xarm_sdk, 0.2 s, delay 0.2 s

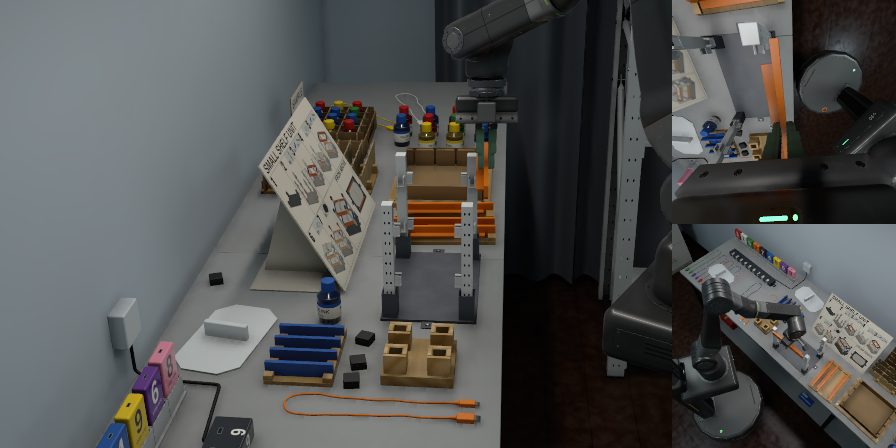R 477 -43 260, -10 18 -98, -87 -49 0, 7. Base. Camera -358 1453 936, 57 -71 -42, -80 -60 -5
arm.set_servo_cartesian([477.2, -42.7, 260.1, 179.9, 12.0, -60.6])
arm.set_gripper_position(55)
base.move(0.0, 0.0, 0.0)

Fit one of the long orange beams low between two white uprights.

arm.set_servo_cartesian([477.2, -35.3, 152.7, 179.9, 12.1, -62.0])
arm.set_gripper_position(0)
